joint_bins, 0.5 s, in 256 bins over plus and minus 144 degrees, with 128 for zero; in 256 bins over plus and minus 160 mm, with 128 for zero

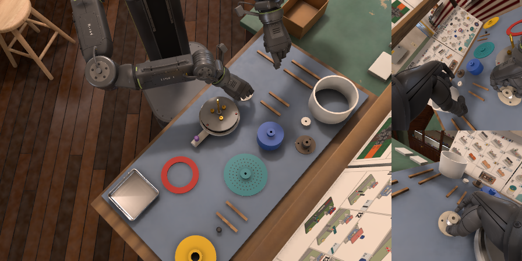R joints 67 21 -82 94 52 -53 56, 520 85 894, -16 30 -94, 89 46 0, 23, tips 13 14 105, 13 63 106, 5 37 62, -9 34 55, -18 33 50. L joints 93 54 -88 118 57 -68 59, 543 160 1040, 11 -2 -99, -98 19 -12, 30, tips 13 -10 91, 13 -69 91, 5 -37 63, -8 -33 55, -18 -32 50. Torso joints 714. Base. Camera 983 -206 1904, -37 8 -92, 45 89 -11

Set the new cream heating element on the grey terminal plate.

128 128 128 128 128 128 128 29 127 134 128 128 120 128 128 128 128 128 128 128 128 128 128 128 128 128 128 128 128 128 95 128 128 128 128 128 128 128 128 128 128 128 128 128 128 128 128 128 128 128
